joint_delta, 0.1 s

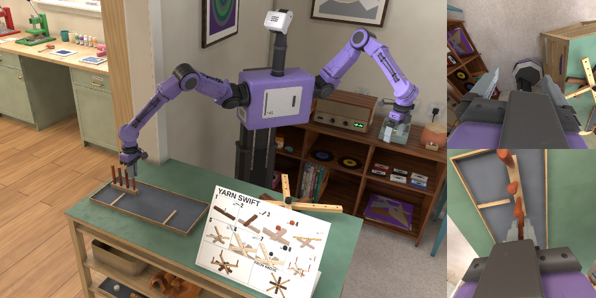R joints 148 47 -70 86 37 -51 54, 168 -728 112, 0 0 -100, -72 70 0, 13. L joints 167 24 -8 104 -4 -71 38, 465 389 302, 0 0 -100, 34 -94 0, 94. Torso joints 804. Base. Camera 1639 -831 1075, -82 29 -50, 32 95 3

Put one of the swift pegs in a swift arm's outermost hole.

R532414500552484468467487 L498501500498500500499500 B500500500
